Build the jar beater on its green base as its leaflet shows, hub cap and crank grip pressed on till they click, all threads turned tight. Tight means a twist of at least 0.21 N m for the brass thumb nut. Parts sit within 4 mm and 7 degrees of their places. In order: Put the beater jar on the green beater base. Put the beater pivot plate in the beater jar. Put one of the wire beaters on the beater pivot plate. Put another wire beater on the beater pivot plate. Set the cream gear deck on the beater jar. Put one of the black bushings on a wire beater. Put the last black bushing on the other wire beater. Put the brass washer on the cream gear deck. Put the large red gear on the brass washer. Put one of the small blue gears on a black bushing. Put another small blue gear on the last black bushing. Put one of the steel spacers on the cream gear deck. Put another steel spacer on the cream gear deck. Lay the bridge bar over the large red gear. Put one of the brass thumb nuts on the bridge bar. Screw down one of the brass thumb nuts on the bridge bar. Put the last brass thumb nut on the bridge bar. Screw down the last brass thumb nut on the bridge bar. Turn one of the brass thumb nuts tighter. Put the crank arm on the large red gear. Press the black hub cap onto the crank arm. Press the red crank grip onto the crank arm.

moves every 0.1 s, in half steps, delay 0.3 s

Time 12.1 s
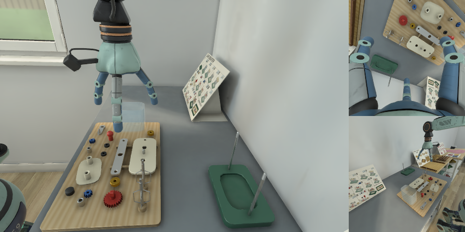C530 R473553350499600500492500600142t500418647i571541647m429541647e387494339

hold
R500496500
R500486500e500486500
R500472500e500472500
R502460500e500462500
R502452500e500460500
R500448500e500458500
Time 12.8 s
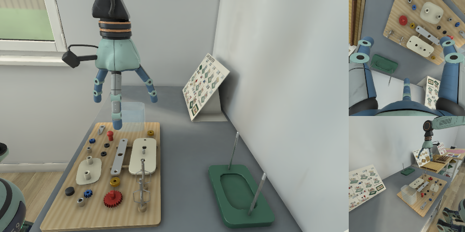C530 R473551350499600500492500600142t500418647i571541647m429541647e387493339

R500452500e500458500
R500456500e500458500
R502458500e498458500
R500458500e498454500
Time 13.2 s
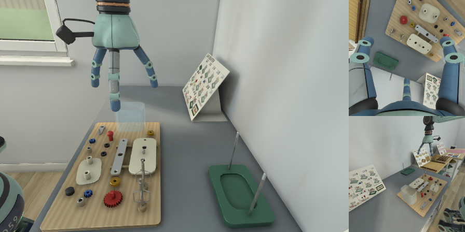C530 R473540350499600500492500600142t500418647i571541647m429541647e387484339

R500458500500500498500e498452500
R502454500e498452500
R500458500e500454500
R500462500e500452500
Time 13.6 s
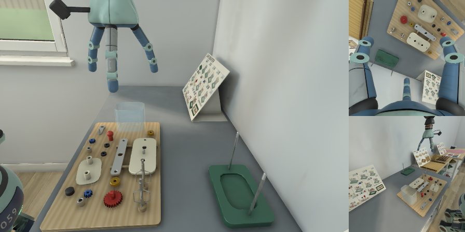C530 R473530350500600500492500600142t500418647i571541647m429541647e387475339

R500464500e500452500
R500472500e502452500
R500486500500500502500e502460500
R500498500
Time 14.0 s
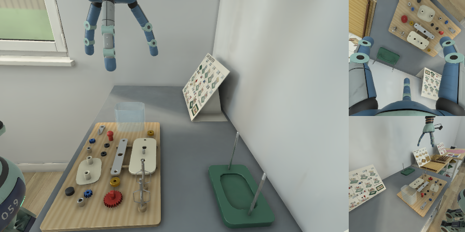C530 R473521350500600500492500600142t500418647i571541647m429541647e386464339

R500506500
hold
hold
hold
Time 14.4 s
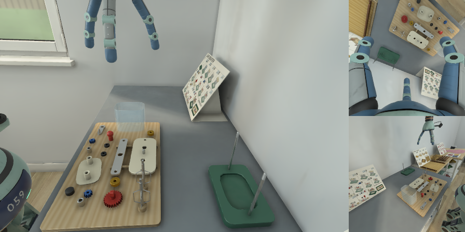C530 R474519350499600500492500600142t500418647i571541647m429541647e387456339

hold
B501498500
R498498500 B502496500
B503494500
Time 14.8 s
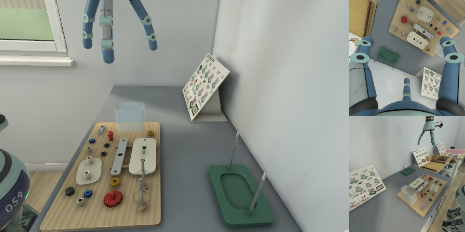C530 R473519350499600500492500600142t500418647i571541647m429541647e387457339

B504493500
B504492500
B504492500
B504494500
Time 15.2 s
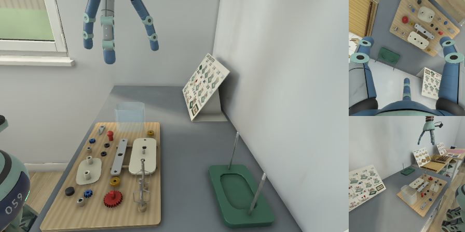C530 R474519348499600500492500600142t500418647i571541647m429541647e387457337

B503495500
hold
hold
hold
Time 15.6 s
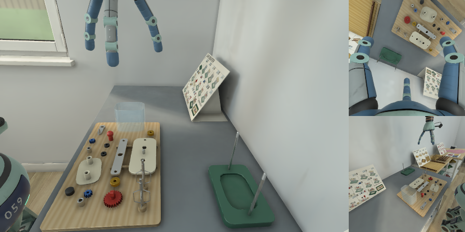C530 R476519345499600500492500600142t500418647i571541647m429541647e390457334

hold
hold
hold
hold
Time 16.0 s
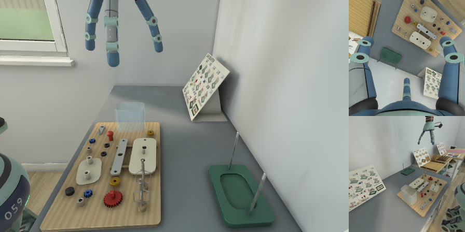C530 R476519345499600500492500600142t500418647i571541647m429541647e390457334

hold
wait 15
R517528497
R536558493
R551578491
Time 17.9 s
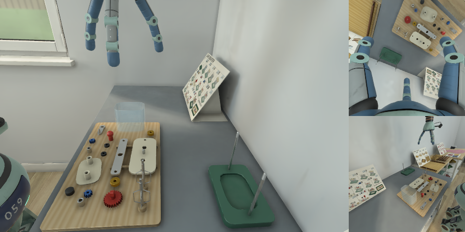C530 R476519345499600500492500600142t500418647i571541647m429541647e390457334

R557584491
R557588491
R555590490
R557590489
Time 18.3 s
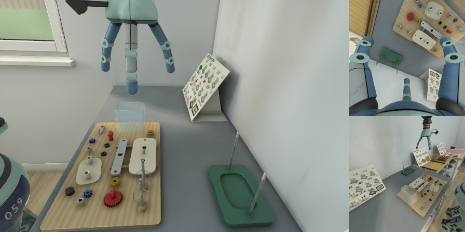C530 R484532343499600500492500600142t500418647i571541647m429541647e397459334

R559590489
R557588491
R557590491
R557590489
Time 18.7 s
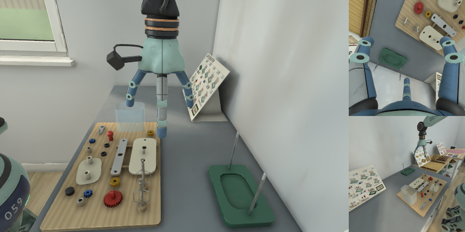C530 R497552341499600500492500600142t500418647i571541647m429541647e412465335

R559590489
R559592489
R557592491
R555590490501502496500
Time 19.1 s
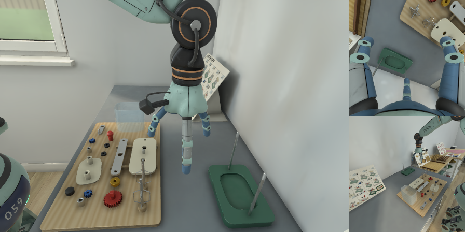C530 R509572338498600500492500600142t500418647i571541647m429541647e427474335

R555588490
R551584489
R545580490
R529564495
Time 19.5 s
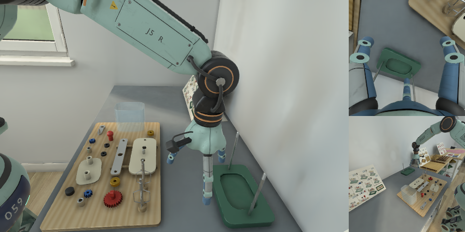C530 R521592336499600500493500600142t500418647i571541647m429541647e442489334

R516546499
R506522499
R502508500
R500500500
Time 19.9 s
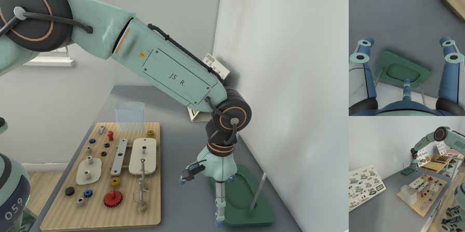C530 R529608334499600500493500600142t500418647i571541647m429541647e452504333

hold
hold
hold
hold
R500502500
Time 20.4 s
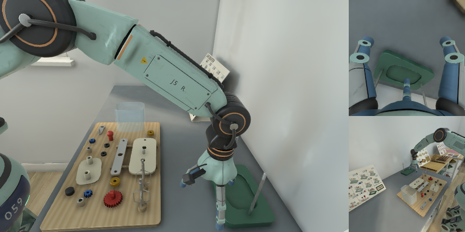C530 R530610334500600500493500600142t500418647i571541647m429541647e453506333

R500506500
R500510502
R500510502
R498510502
R498510500
R500510500
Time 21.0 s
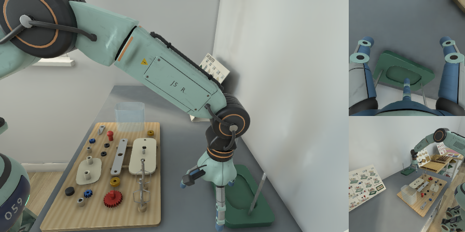C530 R530611334500600500493500600142t500418647i571541647m429541647e453506333

R500510500
R500508502
R498508502
R498510502
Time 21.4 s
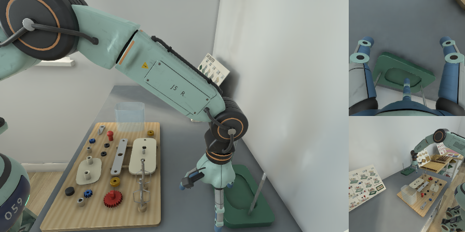C530 R529613334500600500493500600142t500418647i571541647m429541647e453507333

R500510500
R500508500
R500506500
R500506500
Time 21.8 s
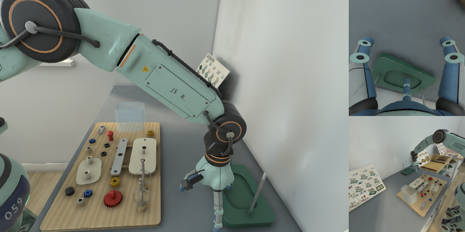C530 R529615335500600500493500600142t500418647i571541647m429541647e454508333

R502508500
R500508500
R500508500
R500506500
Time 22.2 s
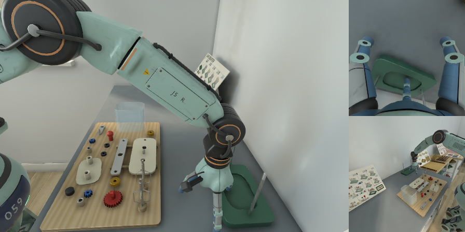C530 R529617335500600500493500600142t500418647i571541647m429541647e454509333

R500506500
R500506500
hold
R500500500
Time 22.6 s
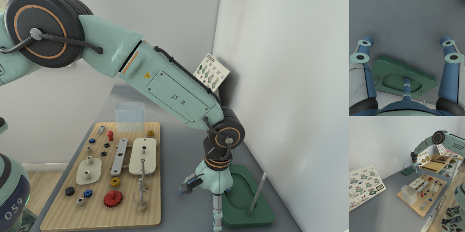C530 R529618335500600500493500600142t500418647i571541647m429541647e455510333

hold
hold
hold
hold
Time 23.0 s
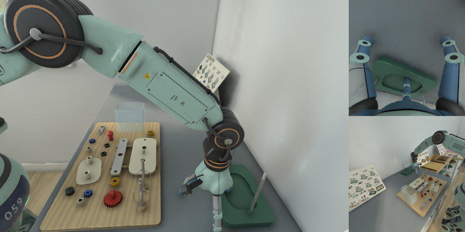C530 R529619335501600501493500600142t500418647i571541647m429541646e455510333

hold
R498500500
R496500499
R494498499
R492498500
R490500500
R490500498
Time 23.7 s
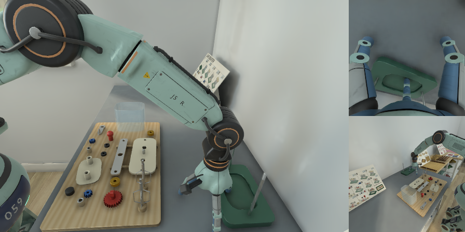C530 R529618335500600500493500600142t500418647i571541647m428541646e455509333

R490500498
R488500500
R488500500m504499502
R488500500m507499503
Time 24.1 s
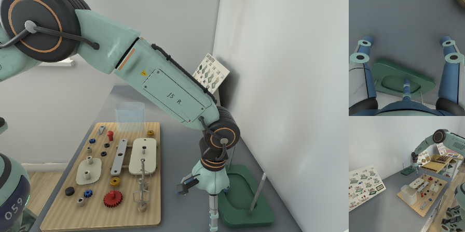C530 R527618334500600500493500600142t500418647i571541647m427542646e454507333

R488502500m509499503
R488502498m511498504
R486502499m513498505
R484502499m515497506
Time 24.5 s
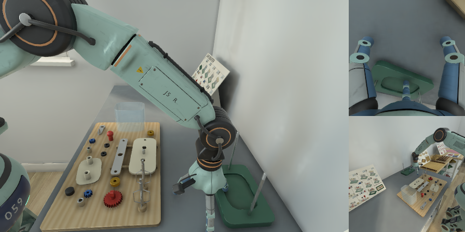C530 R525618334501600500493500600142t500418647i571541647m422542644e453505333

R486504499m517496507
R488506500497498504500m516495506
R488506500m516495506
R486506499m516494506
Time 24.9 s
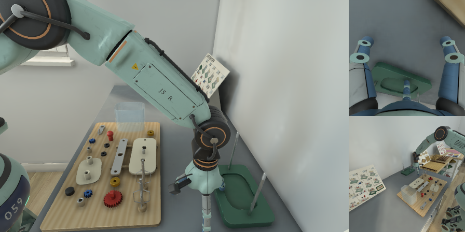C530 R522618334502600501493499600142t500418647i571541647m424544644e451503333

R486506497m516494506
R486508497m516493506
R486508499
R486508499
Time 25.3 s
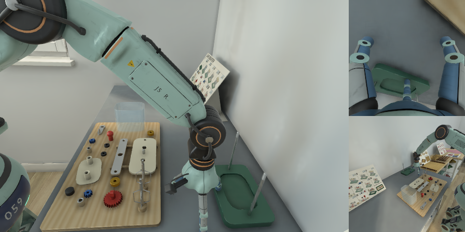C530 R520617334502600501493500600142t500418647i571541647m427543646e450501333

R486508499m516493505
Rm515493505
Rm515492505
hold
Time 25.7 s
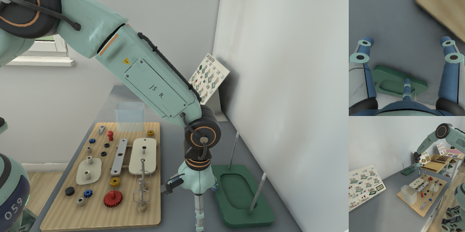C530 R518617334503600501493499600142t500418647i571541647m429543646e449499333

hold
R496478501
R493444503m514492505
R488416518m497500499
R479414537t500504500i497498500m492503496
R467424555t500507502i491495503m498500499
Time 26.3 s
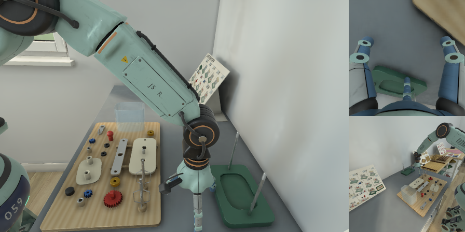C530 R517616334501600501493499600142t500418647i571541647m438538650e448498333

R458438569t500503500i497499500m495503497
R450456578t500508502i491495503m506496502
R447466584t500499499i502501498m495502498
R447476587502500502500
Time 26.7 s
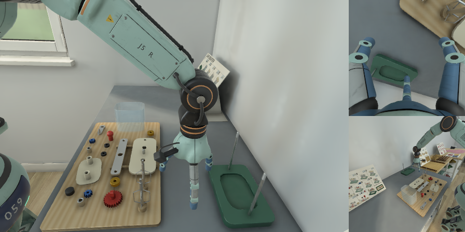C530 R513598341501600500492500600137t500422647i568539647m436537649e440487337

R446484589
R444488589
R445488587
R444488589
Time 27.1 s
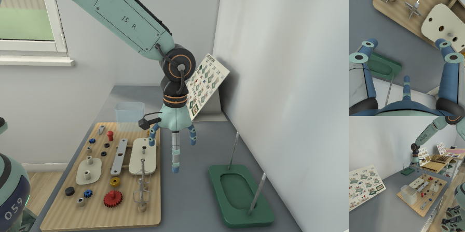C530 R502590360500600499493501600134t500424647i565537648m435537648e431478344

R447486587
R447488587
R444488589
R444486589
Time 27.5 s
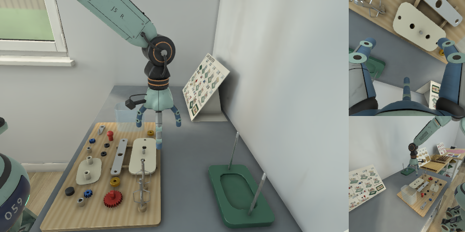C530 R490587379500600499493501600139t500422647i567539646m432539647e423474352

R447486587
R447488587
R444490589
R445490587
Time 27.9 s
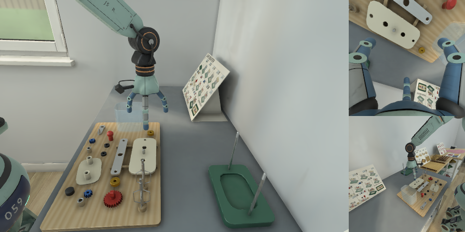C530 R478584399500600499493501600139t500422647i567539646m432539647e417473359

R447490587
R450494580
R456502569502500502500
R471512547
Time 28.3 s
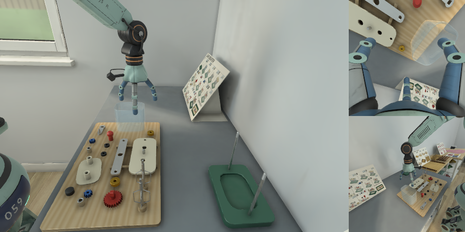C530 R466581419500600499493501600139t500422647i567539646m432539647e413473367

R485520528
R494516511
hold
hold
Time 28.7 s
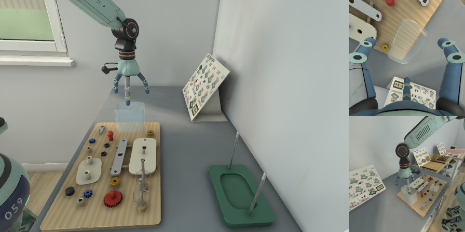C530 R457581434500600499493501600139t500422647i567539646m432539647e410476374

hold
hold
hold
hold
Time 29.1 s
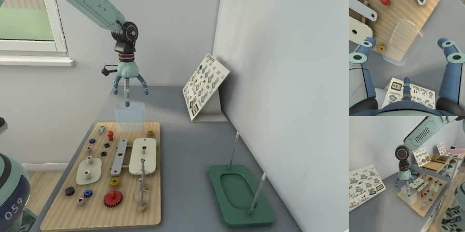C530 R456583435499600500493500600139t500422647i567539646m432539647e411477376

R498520498
R498540498500502498500
R498550500
R498548500
R500542498
R500532498
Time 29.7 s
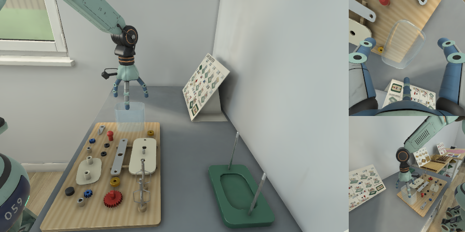C530 R456588435500600500493500600139t500422647i567539646m432539647e412478377

R500516500
hold
R500500500
Rt500512500i489494500m510495500
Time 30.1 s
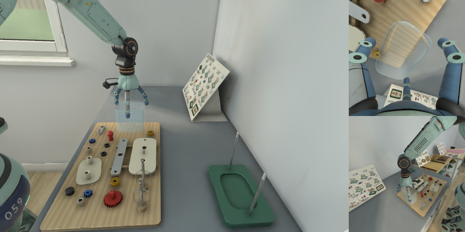C530 R456597435500600500493500600139t500422647i567539646m432539647e414481379

hold
Rt500511500i489494500m509495500
Rt500506499i490494500m509495499
Rt500504499i489494500m509495499
Rt500493500i489494500m509495500
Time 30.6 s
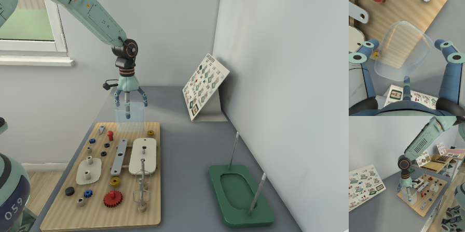C530 R456597435500600500493500600122t500431647i559534647m440535647e414481380

Rt500490500i496497500m511494500
Rt500501501i496497501m504497501
Rt500516500i488492499m513492499
Rt500524500i479488497m519489497
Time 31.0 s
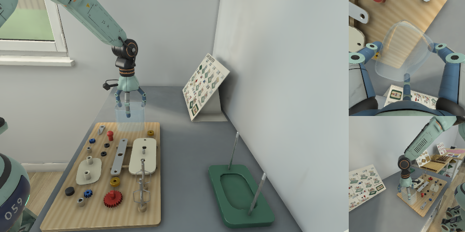C530 R456597435500600500494500600104t500435646i549529646m449529646e414481380

Rt500521500i478487496m522487496
Ri479486496
Ri481485497m519485497
Rm518485497
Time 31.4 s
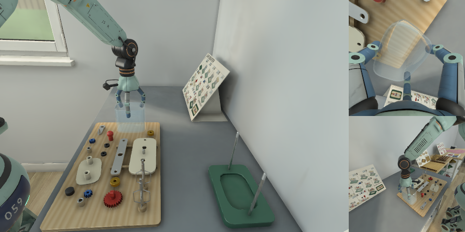C530 R456597435500600500493500600097t500435646i544527647m456527647e414481380

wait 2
R505474495500506500500
R515450485500512500500
R533442464500520500500
R549446444500526500500i482484496m517484497
